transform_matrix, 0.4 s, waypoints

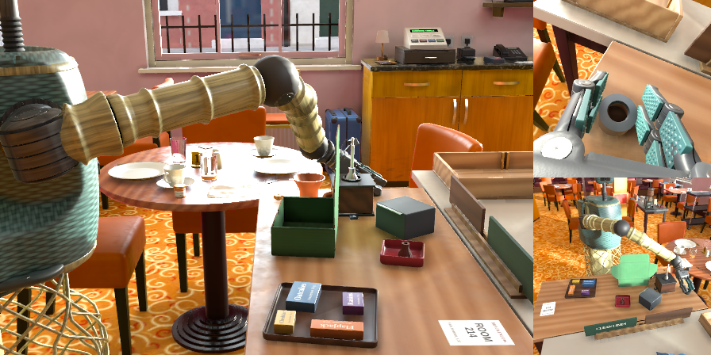R 1033 67 838, 80 -24 -55, -29 -96 0, 46. Base. Camera 18 -1481 1408, 37 88 -29, 92 -39 -2
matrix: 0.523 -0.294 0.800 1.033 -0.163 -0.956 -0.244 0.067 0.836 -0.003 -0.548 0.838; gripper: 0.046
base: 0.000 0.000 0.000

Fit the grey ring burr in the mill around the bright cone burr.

matrix: 0.483 -0.466 0.741 1.030 -0.262 -0.885 -0.386 0.066 0.836 -0.008 -0.549 0.994; gripper: 0.038
